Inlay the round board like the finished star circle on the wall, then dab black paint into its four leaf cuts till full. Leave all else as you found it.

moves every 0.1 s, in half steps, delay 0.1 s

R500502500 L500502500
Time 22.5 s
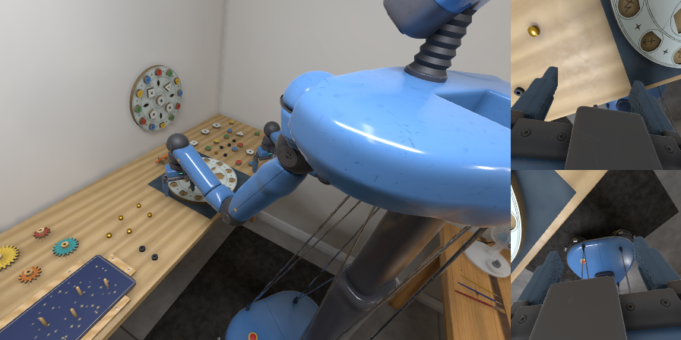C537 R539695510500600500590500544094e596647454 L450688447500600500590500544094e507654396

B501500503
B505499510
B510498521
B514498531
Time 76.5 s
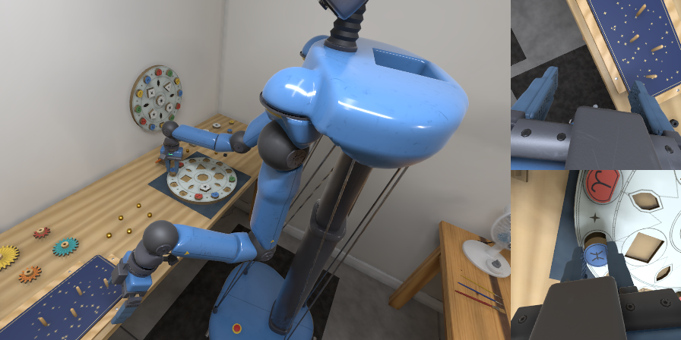C537 R428708503500600500600500502029e506644486 L437674329453585476455500589094e528662373

R500508500
R500510500
R500514500
R500516500
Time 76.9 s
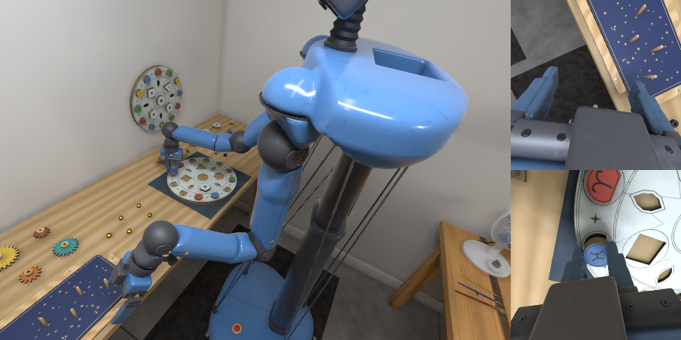C537 R428709503500600500600500502029e506644486 L437674329454585476455500589094e528662373

R500514500
R500512500
R500512500
R500508500
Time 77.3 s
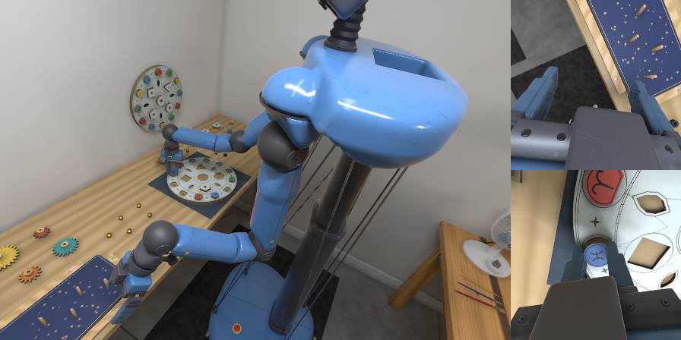C537 R428712503500600500600500502029e506643486 L437674329454585476455500589094e528662373

hold
R500504500
hold
hold
R500502500500500500516
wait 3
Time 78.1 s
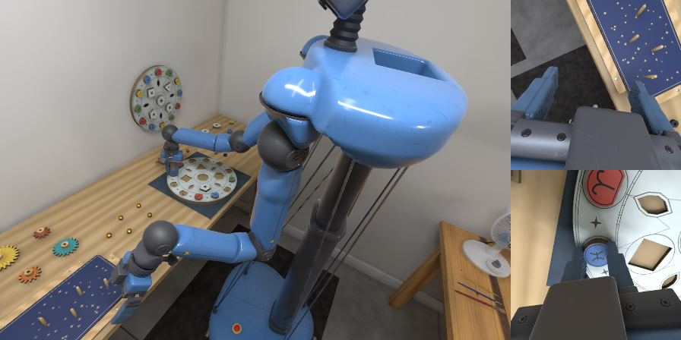C537 R428712503500600500600500502029e506643486 L437674329454585476455500589094e528662373

hold
hold
hold
R500496500
R500486500
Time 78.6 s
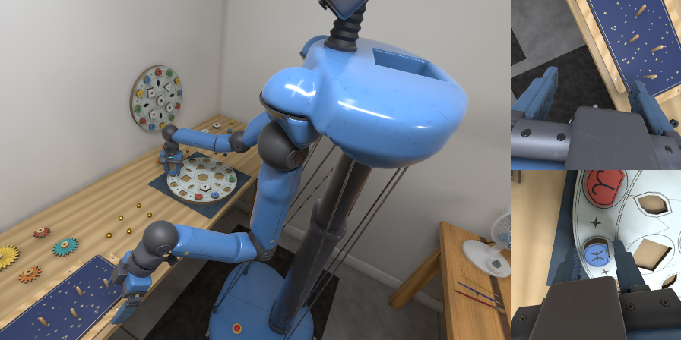C537 R428712503500600500600500502045e506643486 L437674329454585476455500589094e528662373

R500474500
R500466500
R502464500
R500466500
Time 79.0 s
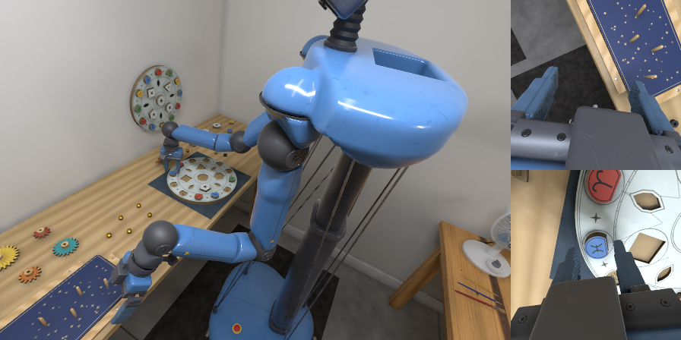C537 R428708503500600500600500502045e506644486 L437674329454585476455500589094e528662373

R500472500
R500482500
R500492500
hold
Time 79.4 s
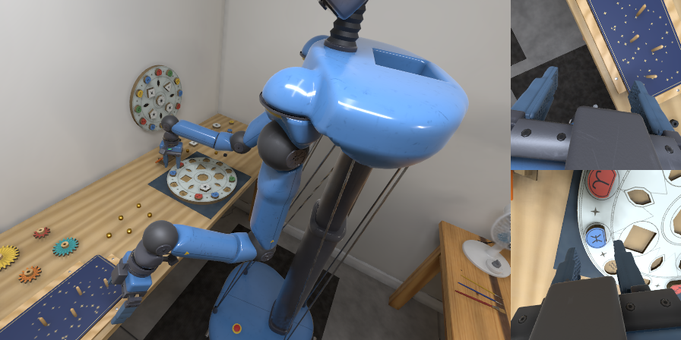C537 R428700502500600500600500502045e507644486 L437674329454585476455500589094e528662373

hold
hold
B500497500
B501489500
B503478500
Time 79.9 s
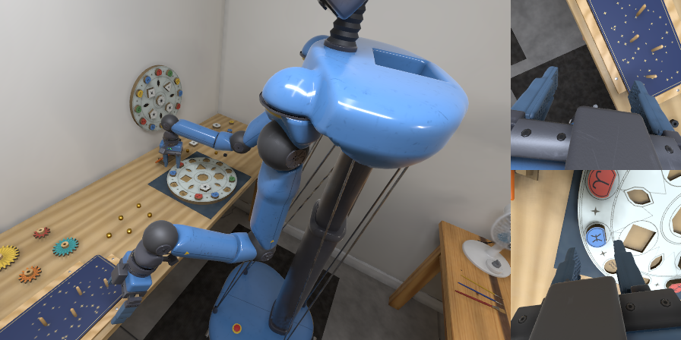C537 R428700503500600500600500502045e506644486 L437674329454585476455500589094e528662373

B505466500
B506456499
B506447499
B507442500
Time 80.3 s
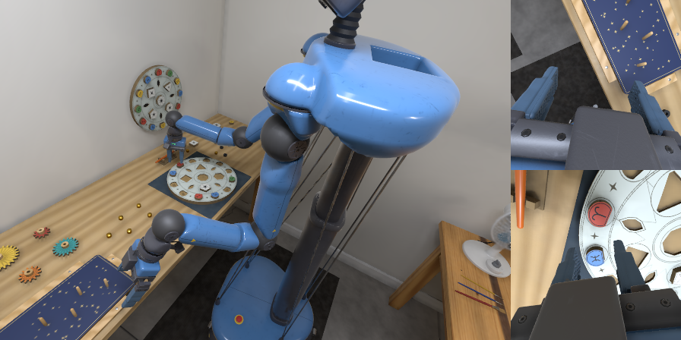C537 R431700515500600500600500502045e509644499 L439674342454585477455500589094e530662387

B508439500
B508439500
B507441500
B506445500
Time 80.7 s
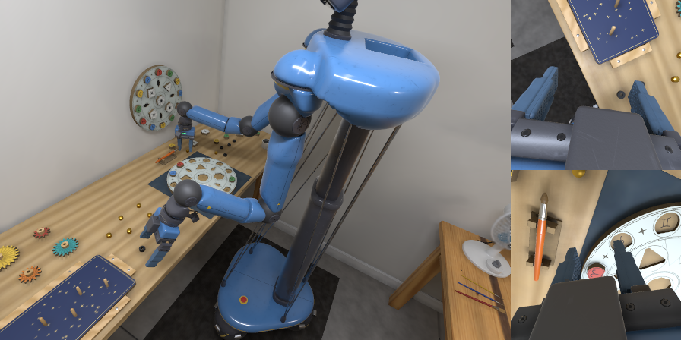C537 R437700543500600500600500502045e515644526 L445674370453585476455500589094e536662413

B506450499
B505458499
B504467500
B503478500
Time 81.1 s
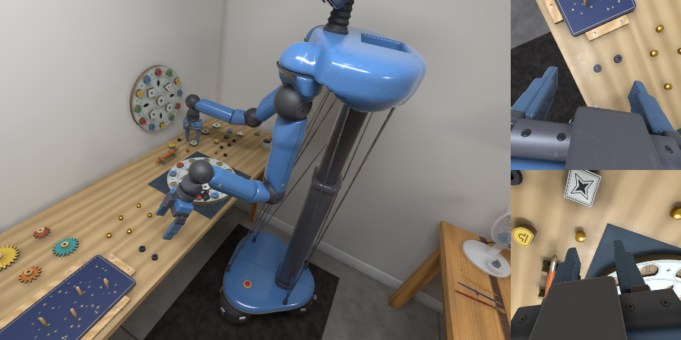C537 R442700566500600499600500502045e520644548 L450673393453585476455500589094e541662435

B502490500
hold
hold
hold
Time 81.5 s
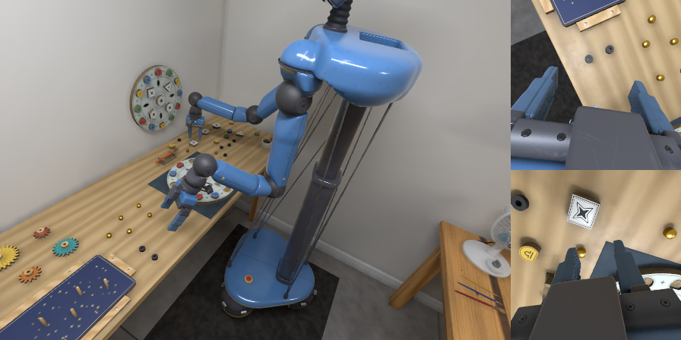C537 R443700572500600499600500502045e521644554 L451673398453585476455501589094e542662441

hold
hold
hold
hold
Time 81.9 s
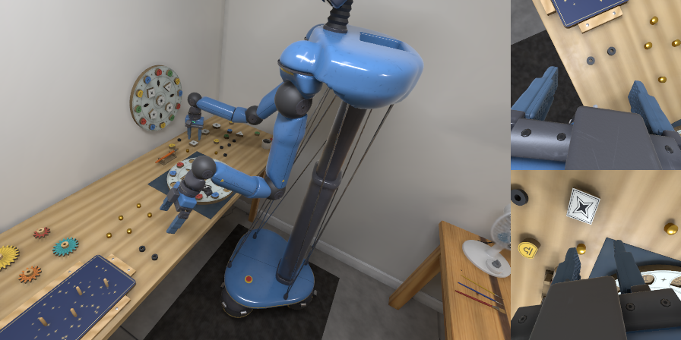C537 R443700571500600500600500502045e521644554 L451674397453585476455500589094e542662441

hold
hold
R502502500500496500500
R504502504500490500500
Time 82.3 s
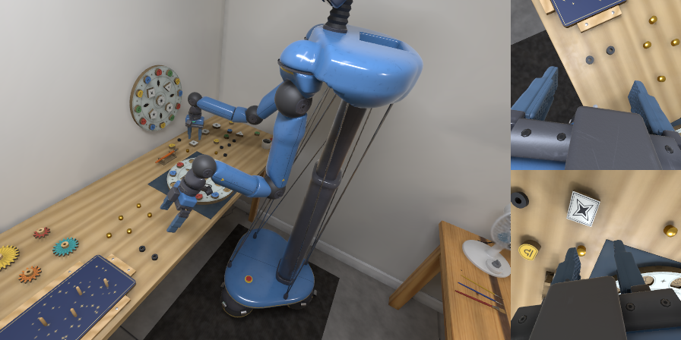C537 R443700571500600500600500502045e521644554 L451674398453585476455500589094e542662441

R508502508500478500500
R512502510500462500500
R518502514500444500500
R522502518500430500500
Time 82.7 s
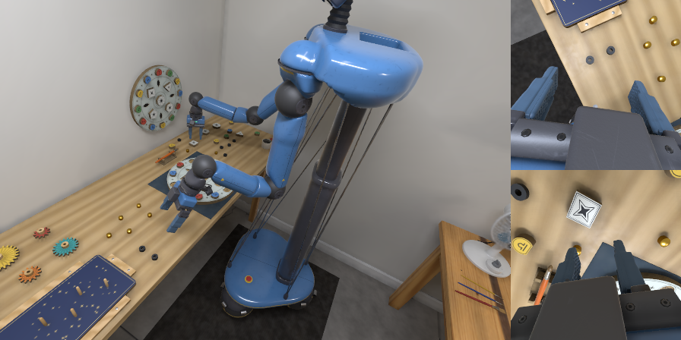C537 R444700572500600500598500519045e522645554 L451674398453585476455500589094e542662441

R524502520500422500500
R526502520500416500500
R526504522500414500500
R526502522500414500500
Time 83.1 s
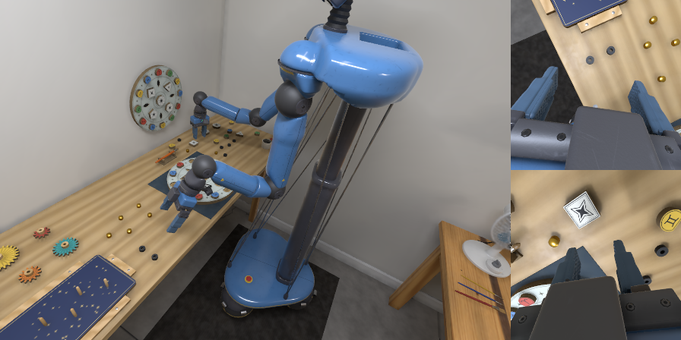C537 R449700577500600500571500570045e526647555 L451674397453585476455500589094e542662441

R526502522502414500500
R526502522502414500500
R526502520500414500500
R526502520500414500500
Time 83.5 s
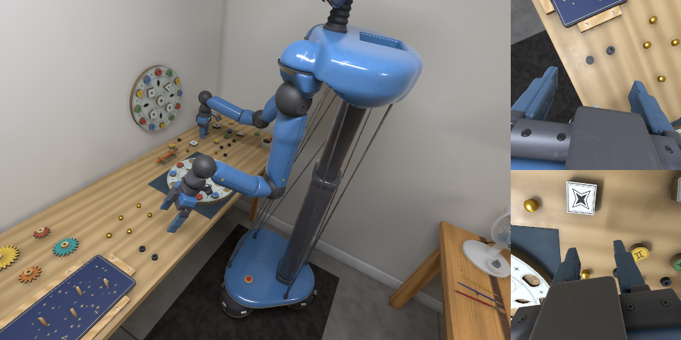C537 R455700582500600500514500599045e531650556 L451674398453585476455500589094e542662441

R526502522500414500500
R526502522500414500500
R526502522502414500500
R526502522502414500500
